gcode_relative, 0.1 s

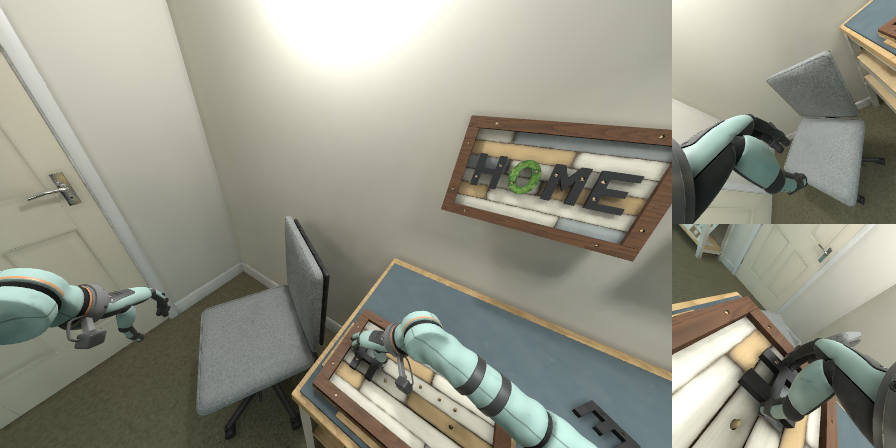R 431 -79 36, 2 1 -100, 59 81 2, 51, tips 13 8 104, 17 71 105, 4 72 104. L 410 370 208, 0 0 -100, -98 18 0, 41, tips 13 -12 105, 18 -66 105, 3 -66 106. Base. Head 0 27. Camera 130 1 622, 84 0 -54, 0 -100 0

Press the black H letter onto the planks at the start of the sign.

T1 G91 G1 X0.1 Y-0.5 Z3.8 A0.0 B0.0 C0.0 S36.6
T2 G91 G1 X0.0 Y0.0 Z0.0 A0.0 B0.0 C0.0 S41.8
